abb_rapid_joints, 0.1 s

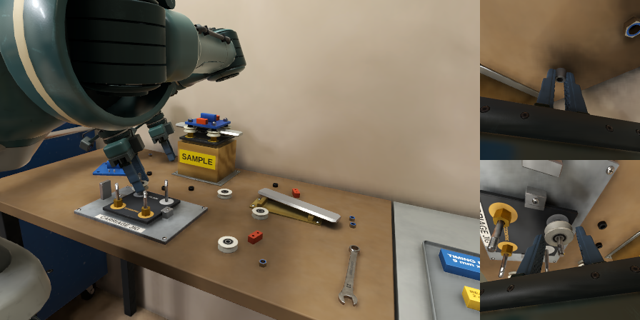R joints 90 -5 -113 100 -100 89 -13, 345 19 54, 20 -33 -92, 86 50 1, 46. L joints 73 22 -88 46 -83 58 -40, 644 147 17, 19 -34 -92, 86 50 0, 15. Torso joints 415. Base. Camera -208 -482 365, 87 38 -32, 41 -91 6
T_ROB_R: MoveAbsJ [90.0,-5.0,-113.0,99.6,-100.1,89.4,-13.5], vmax, fine, tool0;
T_ROB_R: g_MoveTo 46.5;
T_ROB_L: MoveAbsJ [73.0,21.6,-88.1,46.2,-83.4,57.7,-40.4], vmax, fine, tool0;
T_ROB_L: g_MoveTo 14.6;
Set_torso [415.0];
Set_base [0.0,0.0,0.0];

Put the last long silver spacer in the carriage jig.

T_ROB_R: MoveAbsJ [91.2,-4.6,-111.8,100.4,-99.1,90.3,-13.5], vmax, fine, tool0;
T_ROB_L: MoveAbsJ [74.1,23.7,-88.3,50.0,-83.8,58.4,-38.3], vmax, fine, tool0;
T_ROB_L: g_MoveTo 0.0;
